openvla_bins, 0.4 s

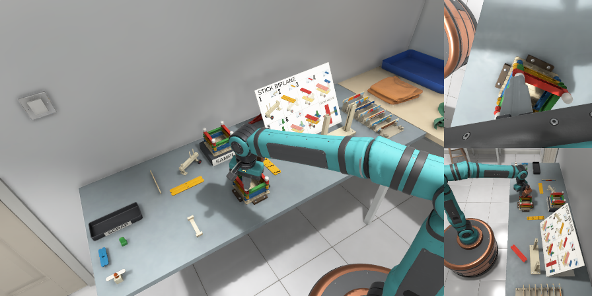R 92 138 1026, 8 73 68, -91 -22 35, 0. Base. Camera 902, -9 -73 -67

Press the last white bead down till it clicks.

125 104 107 130 128 128 93 128 128 128
